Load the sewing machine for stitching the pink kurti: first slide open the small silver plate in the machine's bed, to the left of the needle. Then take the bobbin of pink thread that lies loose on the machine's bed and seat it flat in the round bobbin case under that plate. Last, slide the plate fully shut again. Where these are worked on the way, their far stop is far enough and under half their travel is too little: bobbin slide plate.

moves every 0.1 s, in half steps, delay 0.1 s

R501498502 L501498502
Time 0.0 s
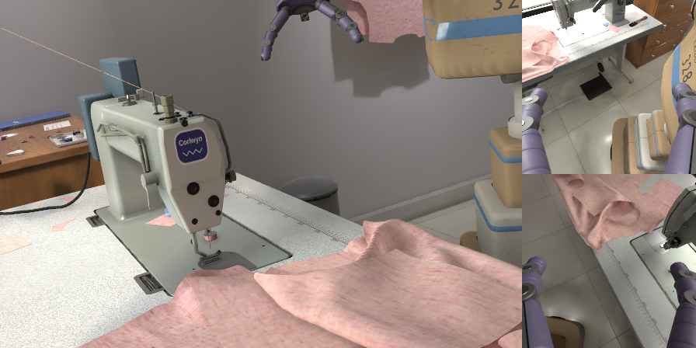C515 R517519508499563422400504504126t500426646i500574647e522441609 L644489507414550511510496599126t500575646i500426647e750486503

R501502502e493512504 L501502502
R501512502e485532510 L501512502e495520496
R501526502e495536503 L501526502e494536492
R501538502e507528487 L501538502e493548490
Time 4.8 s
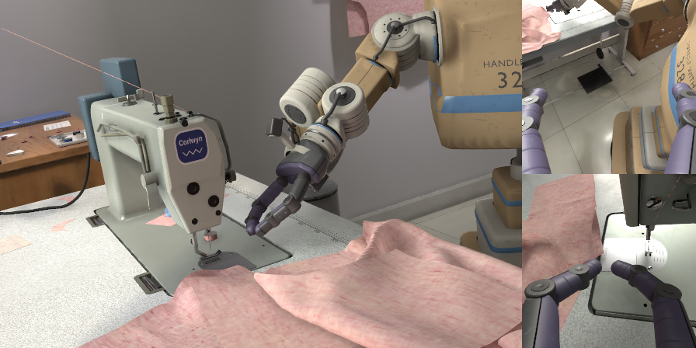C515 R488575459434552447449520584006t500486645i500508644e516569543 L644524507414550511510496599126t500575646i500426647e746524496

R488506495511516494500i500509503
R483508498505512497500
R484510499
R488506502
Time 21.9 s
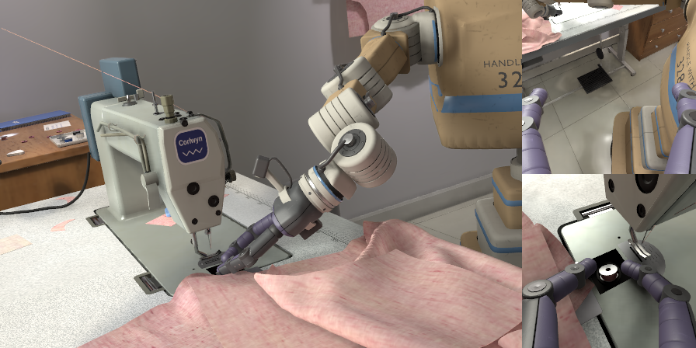C515 R476583453416553506507500600026t500478647i500521647e534541514 L644524507414550511510496599126t500575646i500426647e746525496

hold
R505494504502496499500t500495501
R507486505504494498500i500503501
R514484506505490497500i500500501
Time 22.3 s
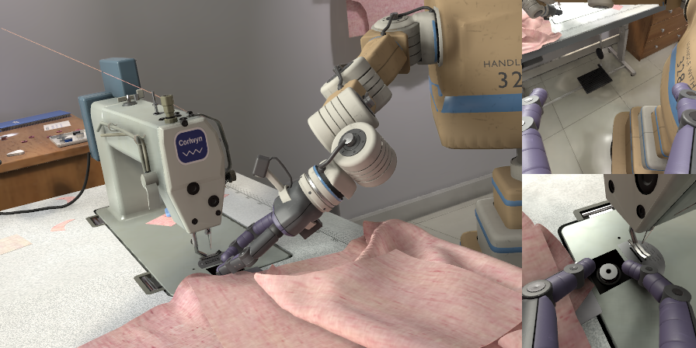C515 R477583453416553505506500600032t500475647i500523648e533541514 L644524507414550511510496599126t500575646i500426647e746525496

R519484510504488495500t500504499i500497499
R524488512506484495500t500506499i500496499
R527494513509482495500
R528498510509482495500t500503499
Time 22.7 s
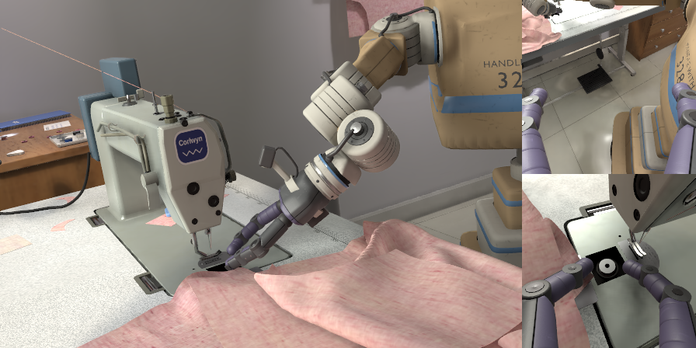C515 R481581453417556499495496600027t500478647i500521647e529544517 L644524507414550511510496599126t500575646i500426647e746525496

R524498508507484496500
R520500503504488495500
R516500496504490495500
R511504494504494498500
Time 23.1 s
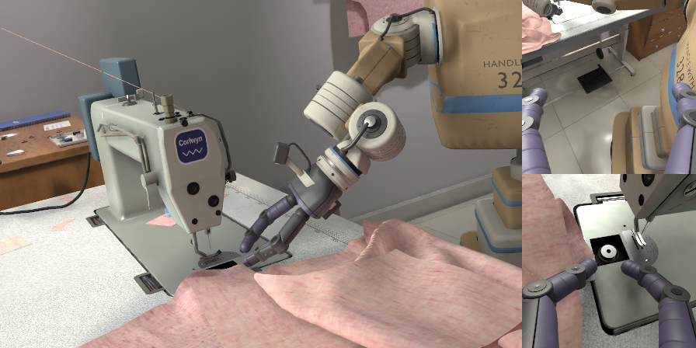C515 R485581454419558492484492598024t500480646i500520647e528547518 L644524507414550511510496599126t500575646i500426647e746525496

R507506496
hold
hold
hold
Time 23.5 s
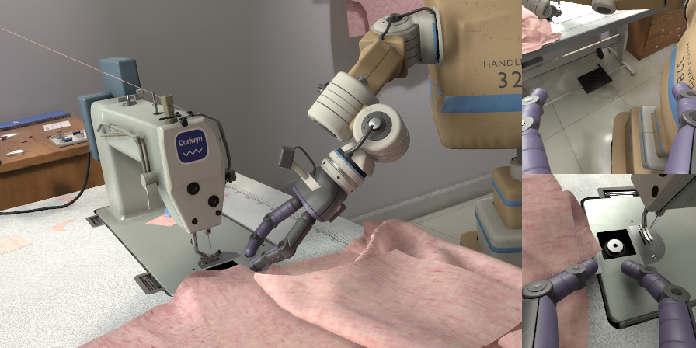C515 R486582452419558491483491598023t500480646i500520647e529547518 L644524507414550511510496599126t500575646i500426647e746525496

R502506504
R504512503
R505516504t500499501
R505518504
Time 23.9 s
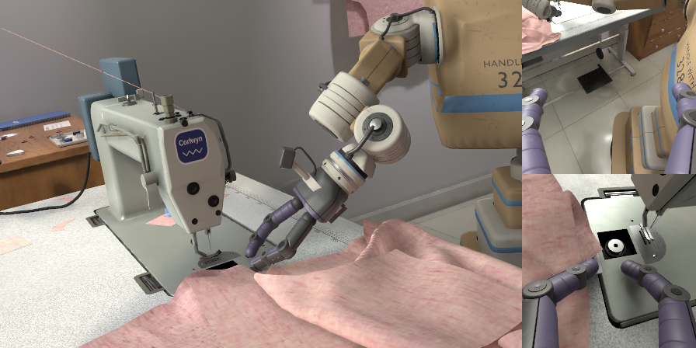C515 R487582452419558491483492598022t500481645i500520647e529547518 L644524507414550511510496599126t500575646i500426647e746525496

R504518507
R500518513t500497502
R495518521t500496502
R489518531
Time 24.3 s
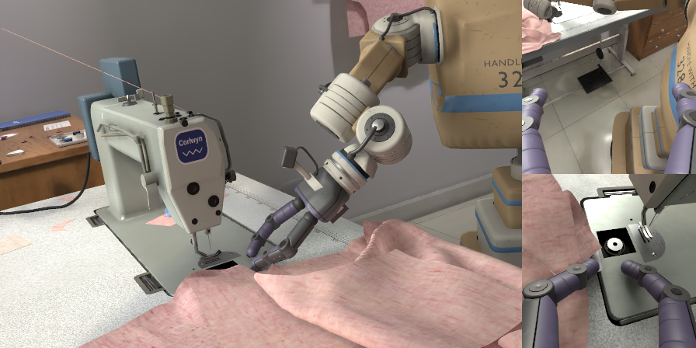C515 R487582453419557490483493598023t500481646i500520647e528549519 L644524507414549511510496599126t500575646i500426647e746525496

R483520538
R481518541
R482518539
R483520538
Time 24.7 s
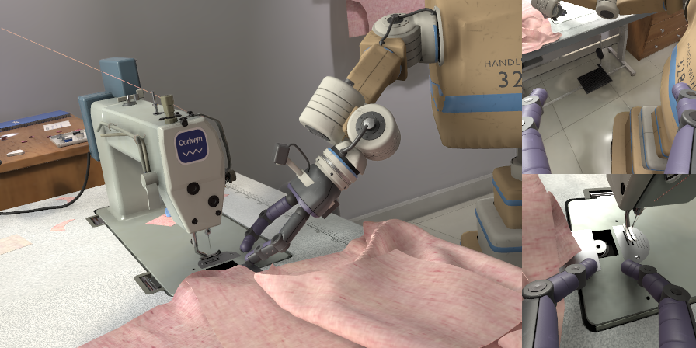C515 R484582460419557490483493598024t500480646i500520647e526554522 L644524507414549511510496599126t500575646i500426647e746525496

R484520535
R488518529
R491518522
R493518517t500497501
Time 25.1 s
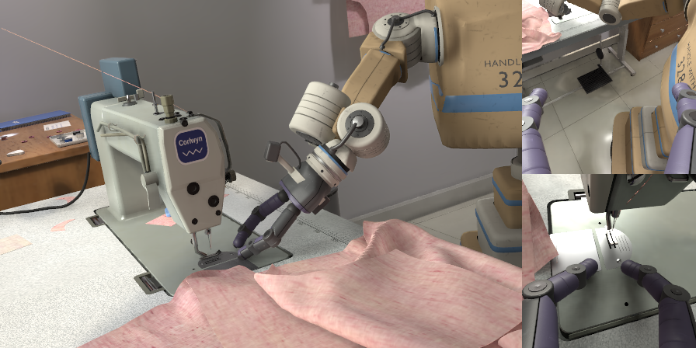C515 R481582464419557490483493598023t500480646i500520647e526559525 L644524507414549511510496599126t500575646i500426647e746525496

R495518516
R494518514
R494518514507500496500
R494520514t500500501
